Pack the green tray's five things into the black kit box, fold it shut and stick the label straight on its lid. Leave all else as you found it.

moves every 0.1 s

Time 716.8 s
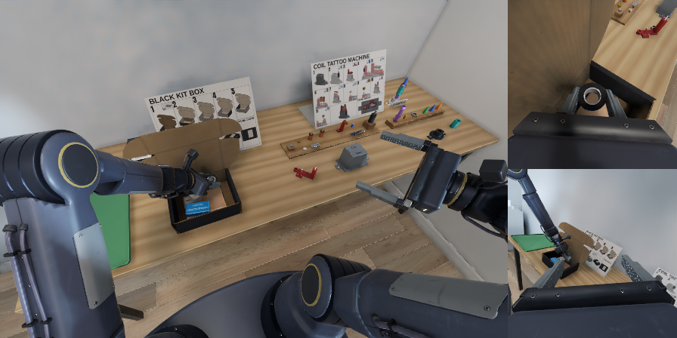C552 R559586324420512559551460576110e561537242 L463666366543573552578499437047e432557294

L499529499
L500522499
L500515499501500500517
L499508499
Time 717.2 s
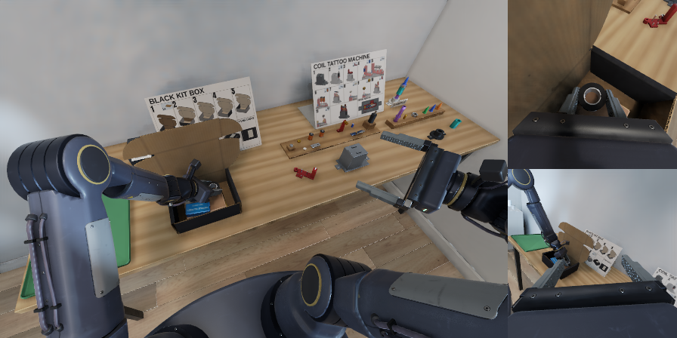C552 R559586324420512559551460576110e561537241 L463676366543573553577499437047e430564299

hold
hold
hold
hold
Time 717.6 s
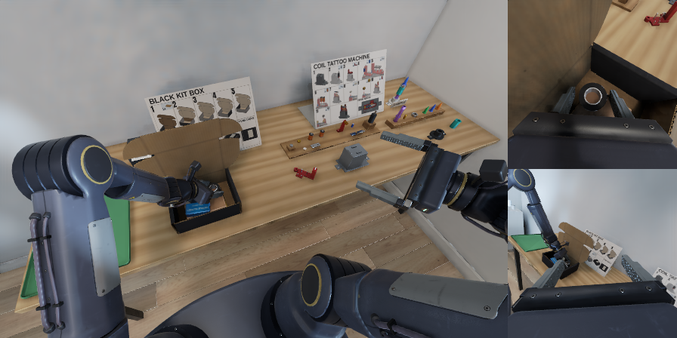C552 R559586324420512559551460576110e561537241 L463677366543573553578500437064e430564300

L500484498
L501467496e501476481
L503456489e504467472
L506456484
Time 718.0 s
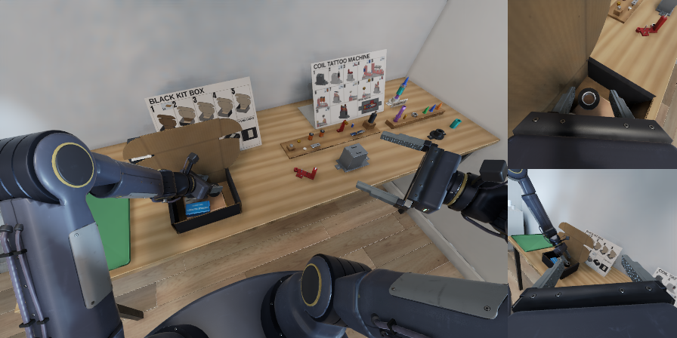C552 R559586324420512559551460576110e561537241 L464663364543573553578500437064e431556293

L504470488
hold
L500499499
hold
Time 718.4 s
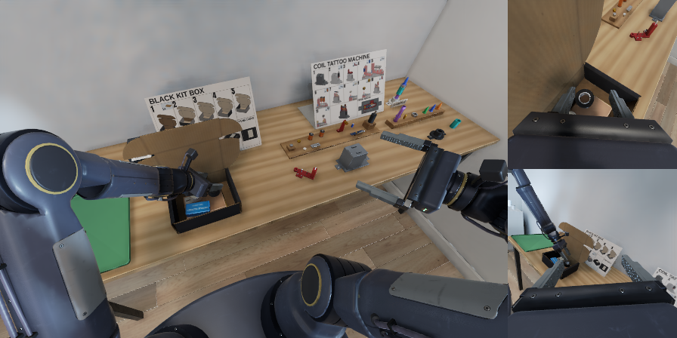C552 R559586324420512559551460576110e561537241 L465658362543573553578500437064e432550287

B499500500
B491500500
B476500499
B460499499
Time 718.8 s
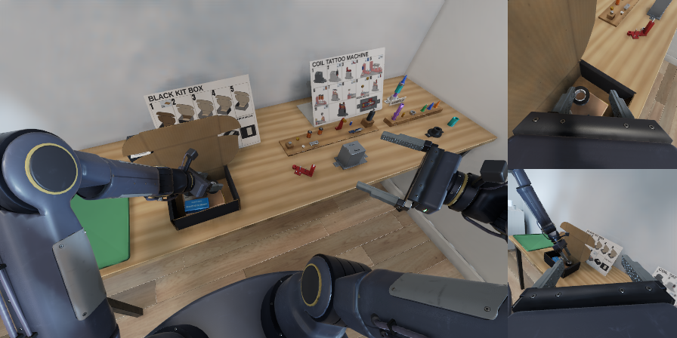C552 R559586324420512559551460576110e560537242 L465658361543573553578499437064e431550287

B450499499
B447499499
B452499499
B462499499
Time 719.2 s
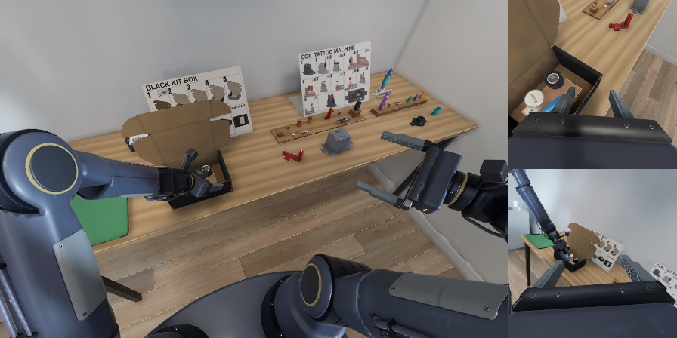C552 R559586325420512559551460576110e560537244 L464658362543573553578500437064e430550290

B479500499
hold
hold
hold
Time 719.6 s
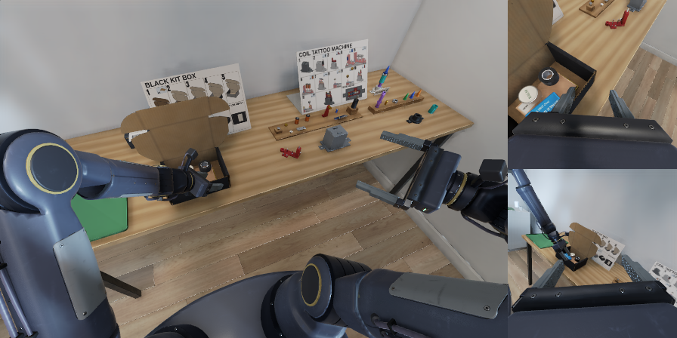C552 R559586325420512559551460576110e561537242 L465658362543573553578500437064e432551287

hold
hold
hold
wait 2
L499498500
